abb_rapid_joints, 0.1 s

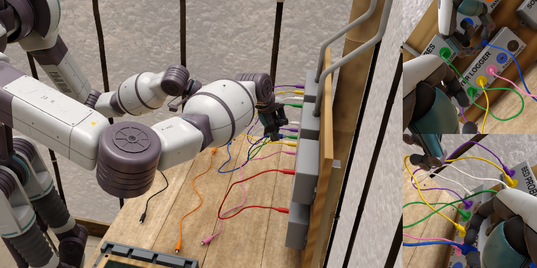R joints 78 28 -79 86 59 -48 -11, 800 40 205, 35 -10 -93, 40 92 5, 1, tips 22 42 134, 34 71 136, 9 56 78. L joints 16 21 -16 120 3 -60 4, 667 180 170, 49 15 -86, -84 33 -42, 14, tips 24 -34 133, 26 -83 135, 9 -54 93. Torso joints 568. Base. Camera 571 -1038 872, -1 85 -52, 100 2 0
T_ROB_R: MoveAbsJ [77.7,27.5,-79.3,85.8,59.1,-47.5,-11.4], vmax, fine, tool0;
T_ROB_R: g_MoveTo 1.2;
T_ROB_R: Set_thumb [21.5,41.8,133.6];
T_ROB_R: Set_index [33.8,70.8,135.9];
T_ROB_R: Set_middle [9.0,56.1,78.4];
T_ROB_L: MoveAbsJ [15.8,21.2,-15.9,120.3,2.6,-60.5,4.1], vmax, fine, tool0;
T_ROB_L: g_MoveTo 14.3;
T_ROB_L: Set_thumb [24.1,-33.8,133.3];
T_ROB_L: Set_index [25.8,-82.6,135.2];
T_ROB_L: Set_middle [8.7,-54.4,92.6];
Set_torso [568.3];
Set_base [0.0,0.0,0.0];

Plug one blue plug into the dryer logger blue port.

T_ROB_R: MoveAbsJ [76.4,26.7,-78.8,79.7,74.3,-44.8,-29.4], vmax, fine, tool0;
T_ROB_R: g_MoveTo 0.0;
T_ROB_R: Set_thumb [27.8,59.6,124.4];
T_ROB_R: Set_index [30.1,53.9,125.5];
T_ROB_R: Set_middle [9.0,56.1,78.5];
T_ROB_L: g_MoveTo 14.4;
T_ROB_L: Set_thumb [23.5,-33.7,133.0];
T_ROB_L: Set_index [25.8,-83.1,135.6];
T_ROB_L: Set_middle [8.7,-54.5,92.4];
Set_base [0.1,-0.1,0.0];
